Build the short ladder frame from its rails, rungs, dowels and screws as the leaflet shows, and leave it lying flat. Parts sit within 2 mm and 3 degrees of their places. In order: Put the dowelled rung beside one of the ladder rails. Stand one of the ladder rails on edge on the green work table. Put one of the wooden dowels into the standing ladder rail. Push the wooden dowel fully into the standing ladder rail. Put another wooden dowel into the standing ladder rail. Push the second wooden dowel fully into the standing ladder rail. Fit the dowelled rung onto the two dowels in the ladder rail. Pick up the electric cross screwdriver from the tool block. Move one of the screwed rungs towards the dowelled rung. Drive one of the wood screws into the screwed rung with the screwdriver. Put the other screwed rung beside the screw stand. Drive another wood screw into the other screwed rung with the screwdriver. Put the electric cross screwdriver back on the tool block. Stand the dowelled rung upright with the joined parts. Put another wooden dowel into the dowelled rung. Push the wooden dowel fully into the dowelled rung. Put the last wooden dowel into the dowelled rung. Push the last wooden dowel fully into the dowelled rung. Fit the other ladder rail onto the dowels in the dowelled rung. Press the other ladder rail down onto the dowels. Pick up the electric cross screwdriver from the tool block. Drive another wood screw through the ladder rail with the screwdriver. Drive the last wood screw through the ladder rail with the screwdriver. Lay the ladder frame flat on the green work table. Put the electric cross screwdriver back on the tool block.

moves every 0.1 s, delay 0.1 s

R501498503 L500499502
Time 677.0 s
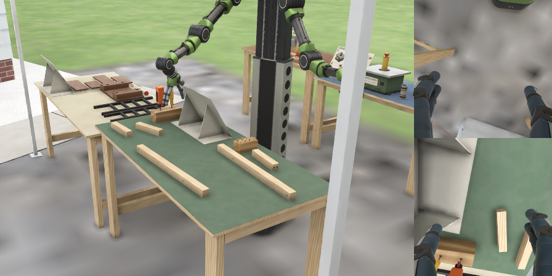C522 R455694886500600500437500422126t500425646i512574647m488574647e490608939 L693693819500600500563500578126t500575645i512426647m488426647e646635884

R502497498498495500500
R504494491495487499500
R506490483492479499500
R506490486493483499500
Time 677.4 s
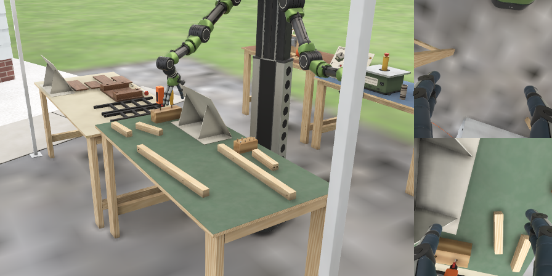C522 R455693883501600496447497415126t500425646i512574647m488574647e491608939 L693693819500600501563500578126t500575645i512426647m488426647e646635884

R504493493496490500500
R502497500499497500500
hold
hold
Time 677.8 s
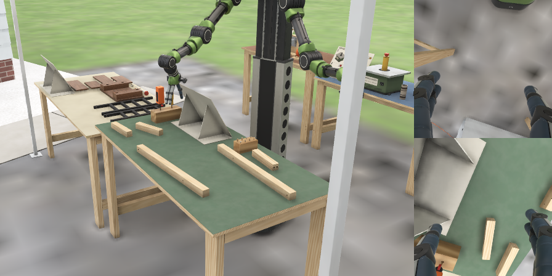C522 R456691881502600493455494411126t500425646i512574647m488574647e493609939 L693693819500600500563500578126t500575645i512426647m488426647e646635884

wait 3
L500498502
hold
hold
L500498502
hold
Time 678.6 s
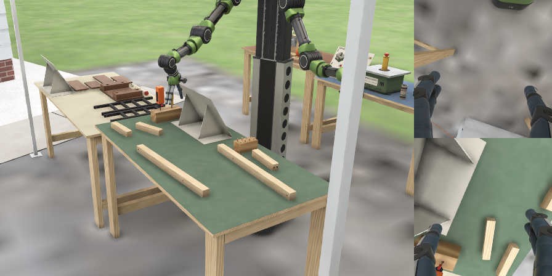C522 R456691881502600493455495411126t500425646i512574647m488574647e493609938 L693693819500600500563500578126t500575645i512426647m488426647e646635884

hold
R500498502499499500500 L500499502
R498498496493495499500
R495496489486489499500
R492489482480482503500
R489479478476478508500
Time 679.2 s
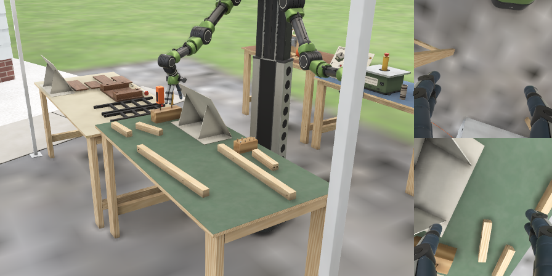C522 R455691877504599484462486409126t500425646i512574647m488574647e494614942 L693693819500600500563500578126t500575645i512426647m488426647e646635884

R492466479475476514500
R496456483476475520500
R504447490478475524500
R511442499481477527500
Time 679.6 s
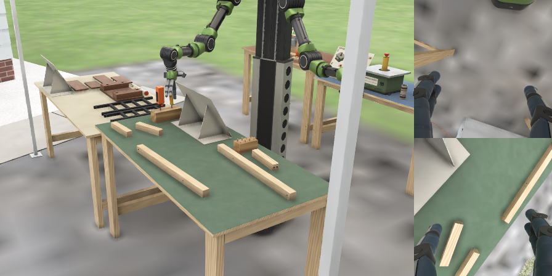C522 R452679869497590456493456410126t500425646i512574647m488574647e502629952 L693693819500600501563500578126t500575645i512426647m488426647e646635884

R518441510484481528500 L493500502499503501500
R525443521487486528500 L481502502498508504500
R530451531489490526500 L464505504497516507500
R534460539491493524500 L450506506495522510500
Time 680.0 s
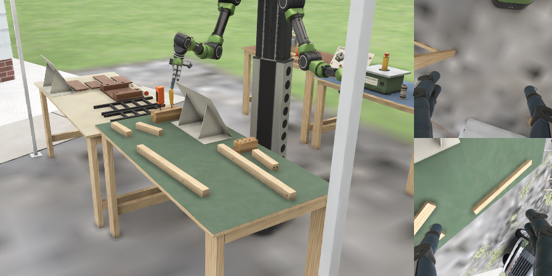C522 R459659872482576438529444423126t500425646i512574647m488574647e514642965 L689693819497600499567502574126t500575645i512426647m488426647e644637887

R537474546492496520500 L440505508494527512500
R538487551494498515500 L435503509494529513500
R538501553495500510500 L433501510494529513500
R537513553 L434499511494529513500
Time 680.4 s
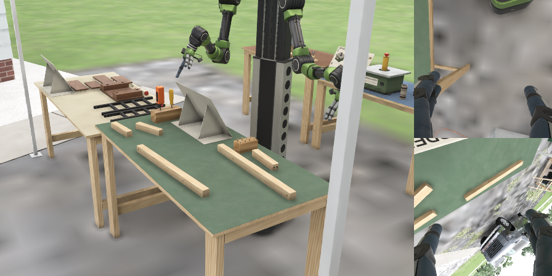C522 R471650888469564430546445430126t500425646i512574647m488574647e527651984 L669695821483598496585517549126t500575645i512426647m488426647e635645898

R535523552499502500500 L434497512494529513500
R533530550501503497500 L434494513494529512500
R531535549502503494500 L434492514493528512500
R529538547502503493500 L434490515493528512500
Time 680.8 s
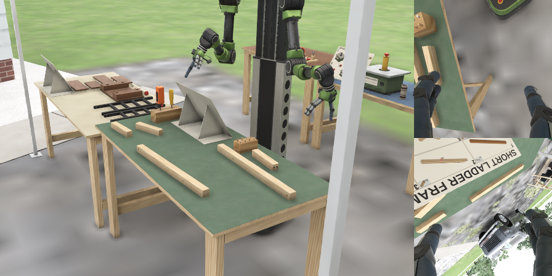C522 R483658905467563430544445429126t500425646i512574647m488574647e537654999 L645694824468595498593532516126t500575645i512426647m488426647e628649908

R529539546502503491500 L435489516493528512500
R529540546503503490500 L435488517493528512500
R529540546503503489500 L436487517493527512500
R529540546503504489500 L436486517493527512500
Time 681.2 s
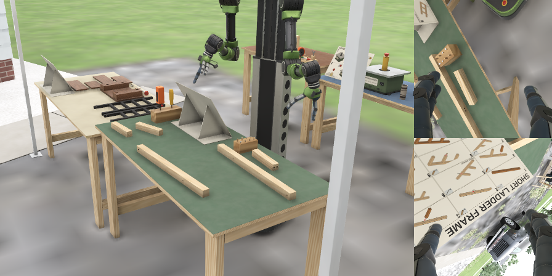C522 R492672921471569433536443426126t500425646i512574647m488574647e543652999 L622690829455589503588544481126t500575645i512426647m488426647e624652915

R530539546503504488500 L437486518494527512500
R531538546503505488500 L437485518494527512500
R531536546504505487500 L437485518494526512500
R532535547504506487500 L437483518493525512500
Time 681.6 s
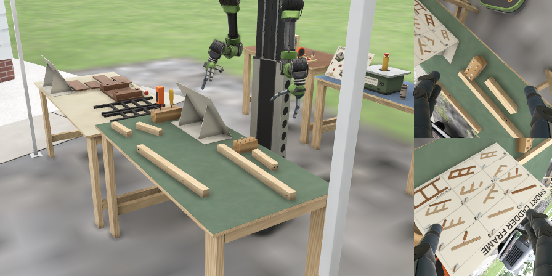C522 R503685937478575437524442422126t500425646i512574647m488574647e549647999 L600686835446583512570552452126t500575645i512426647m488426647e621653920

R533533548504507486500 L437483518493525513500
R534532549504508486500 L437483519493525513500
R535530549505508486500 L437483519494524513500
R535527549505509486500 L438483519494523512500
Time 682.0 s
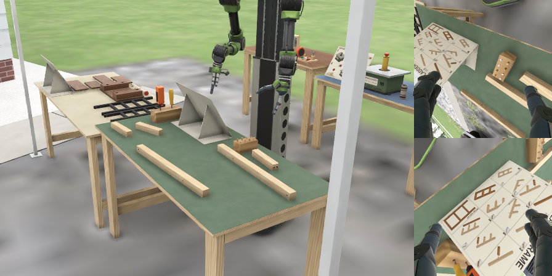C522 R514697954485581443508443418126t500425646i512574647m488574647e555639999 L577680841440577523544555429126t500575645i512426647m488426647e619653921

R533524545505508487500 L443484517495520511500
R528519539504507489500 L452487514496517510500
R520514527503505492500 L466490510497512508500
R511507515 L481494505
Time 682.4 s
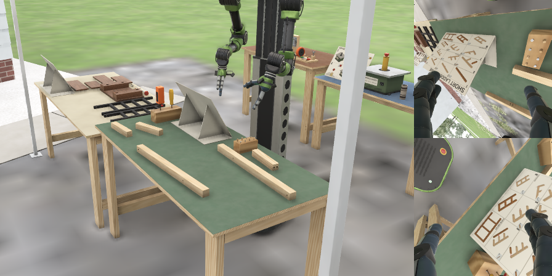C522 R525705969492585449492448415126t500425646i512574647m488574647e559632999 L558675846438571533519554418126t500575645i512426647m488426647e616652919

hold
R501500502500500499500
hold
hold
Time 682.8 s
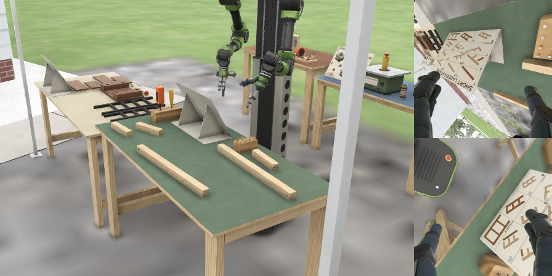C522 R526707971493586450489449415126t500425646i512574647m488574647e560631999 L555674847437570534515554417126t500575645i512426647m488426647e616652919

L501500501
hold
hold
R501500500 L501500500
hold
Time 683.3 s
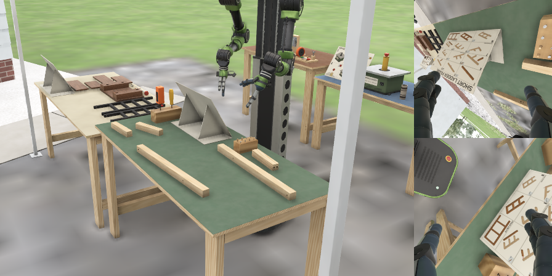C522 R526707971493586449489449415126t500425646i512574647m488574647e560631999 L555674847437570534515554417126t500575645i512426647m488426647e616652919

hold
L501500501
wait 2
B501501500
B505506502
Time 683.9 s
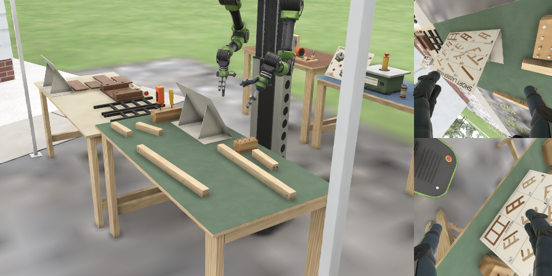C522 R526707971493586450489449415126t500425646i512574647m488574647e560631999 L555674847437570534515554417126t500575645i512426647m488426647e616652919

B510513504
B516520505
B521526507
B526532509
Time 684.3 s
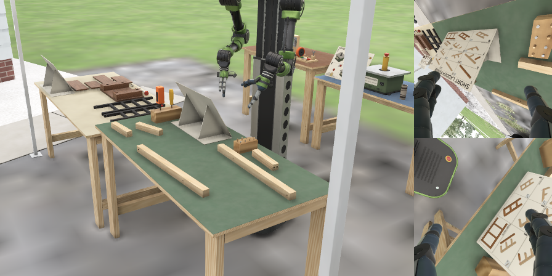C522 R528707964494586449489449415126t500425646i512574647m488574647e561631999 L558674840437570533516554417126t500575645i512426647m488426647e619652910

B531537511
B535542512
B538547513
B540551514
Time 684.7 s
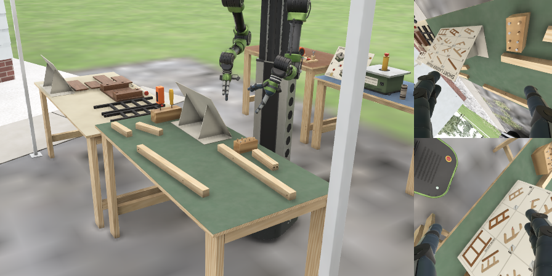C522 R533707941496586449492449414126t500425646i512574647m488574647e563631999 L567674818436570531518554418126t500575645i512426647m488426647e626652889

B543554515
B545556516
L501500499 B546557516
B546558516
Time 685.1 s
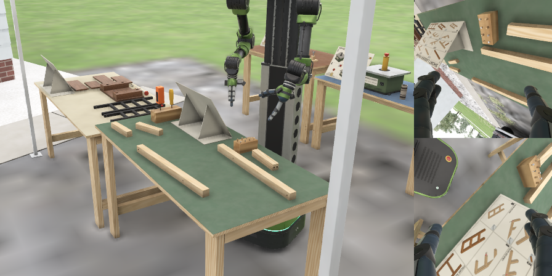C522 R542707910498586449496449414126t500425646i512574647m488574647e568631999 L581674789434570529522554419126t500575645i512426647m488426647e637652862

B546557516
B545556516
B543554516
B541552515
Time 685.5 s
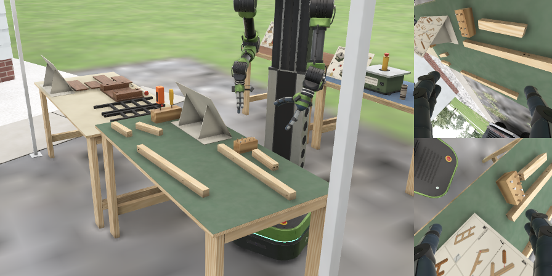C522 R552707878500586449500449414126t500425646i512574647m488574647e574631969 L597674758433570526526554420126t500575645i512426647m488426647e650652835

B539548513
B535543512
B531538511
B527533510
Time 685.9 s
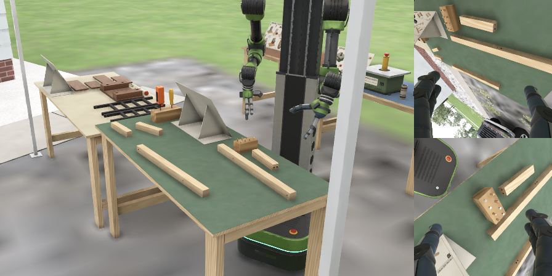C522 R562707852502586449503449414126t500425646i512574647m488574647e580631946 L612674734432570523529554421126t500575645i512426647m488426647e660652814

B522527507
B517521506
B511514504
B506508502
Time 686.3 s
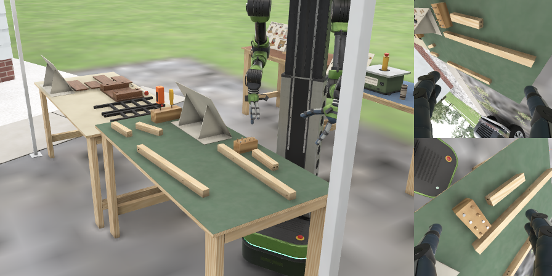C522 R568707838503586449505449414126t500425646i512574647m488574647e583631934 L620674721432570522530554422126t500575645i512426647m488426647e666652804

hold
hold
R499500502
hold
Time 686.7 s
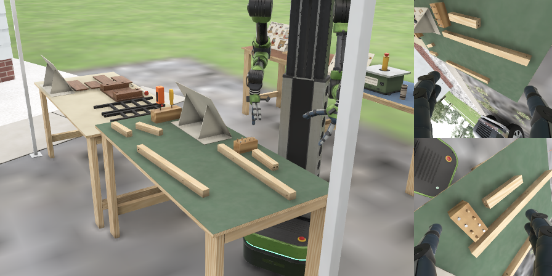C522 R568707837503586449505449414126t500425646i512574647m488574647e584631933 L620674720432570522530554422126t500575645i512426647m488426647e666652803

hold
hold
hold
hold
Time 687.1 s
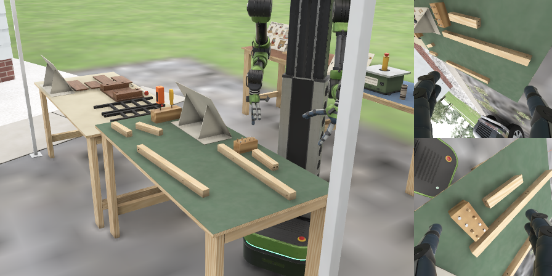C522 R568707837503586449505449414126t500425646i512574647m488574647e584631933 L620674720432570522531554422126t500575645i512426647m488426647e666652803

hold
R499501495500492503500t500505500i500495500m500495500
R499503487499482505500t500512500i500488500m500488500
R499505476499471509500t500511500i500489500m500489500
